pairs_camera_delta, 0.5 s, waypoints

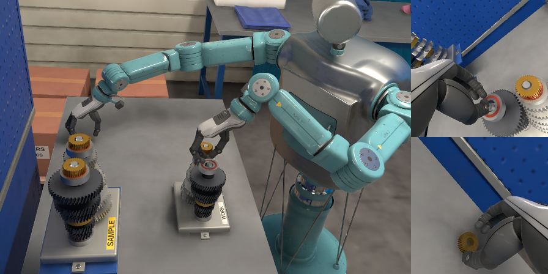R -399 -10 1443, -10 82 56, -95 10 -30, 47, tips 14 16 124, 21 77 125, 4 78 125. L 11 47 1087, -9 82 56, 95 -10 30, 8, tips 17 -42 119, 21 -60 122, 4 -69 123. Base. Camera 879, 10 -82 -57

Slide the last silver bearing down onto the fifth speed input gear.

R: position x=+0 y=+0 z=+0 grip=-1 thumb thumb_x=+0 thumb_y=+0 thumb_z=+0 index index_x=+0 index_y=+0 index_z=+0 middle middle_x=+0 middle_y=+0 middle_z=+0 | L: position x=+0 y=+5 z=+4 grip=+8 thumb thumb_x=-1 thumb_y=+10 thumb_z=+5 index index_x=+0 index_y=-4 index_z=+3 middle middle_x=+0 middle_y=+2 middle_z=+2 | base forward=+0 left=+0 turn_left=+0.0
